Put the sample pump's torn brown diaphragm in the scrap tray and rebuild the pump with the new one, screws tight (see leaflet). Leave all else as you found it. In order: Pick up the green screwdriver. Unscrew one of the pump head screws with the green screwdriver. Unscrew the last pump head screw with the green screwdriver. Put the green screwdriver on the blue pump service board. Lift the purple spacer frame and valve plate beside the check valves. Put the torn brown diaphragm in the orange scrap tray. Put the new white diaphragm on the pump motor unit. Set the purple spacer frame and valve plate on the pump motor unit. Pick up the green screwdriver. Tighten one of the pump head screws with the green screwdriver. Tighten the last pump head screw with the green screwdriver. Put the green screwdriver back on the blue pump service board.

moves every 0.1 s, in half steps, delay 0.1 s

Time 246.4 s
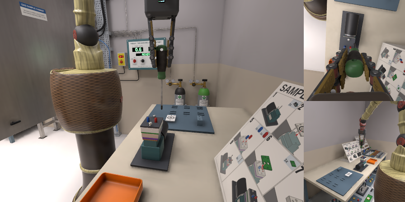C517 R512503373499600500599501490030e450381439

R567500587500572498500
R566508589502572500500
R567522587502572500500
R567532585500572498500
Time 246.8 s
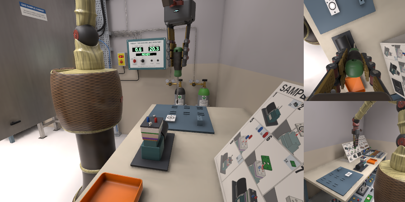C517 R528504391499600500581500441030e456381446

R567538583500572498500
R565536583500572498500
R565536583500572500500
R565536583500572498500
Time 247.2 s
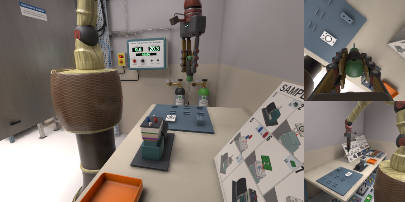C517 R543512409499600499540500408030e465385451

R560536578502568498500
R553534569502560498500
R538538551502544498500
R525542533500530498500
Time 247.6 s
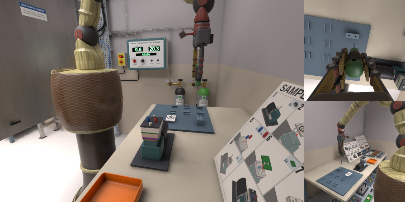C517 R556520426499600500491500400030e475391456

R511544517500516498500
R503540508500506498500
R500522502
hold
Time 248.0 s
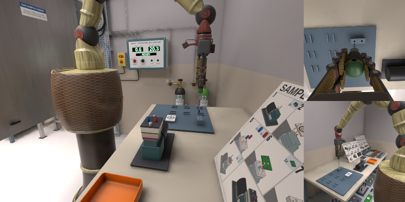C517 R560530430500600500477500403030e481396457

hold
R496496501500502500500
hold
hold
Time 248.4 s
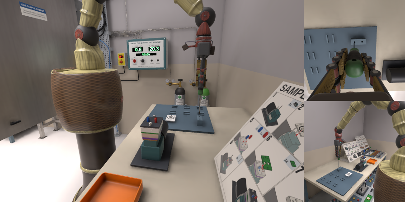C517 R560531430500600500477500403030e481397457

hold
R500500500
R500504500
R500506500
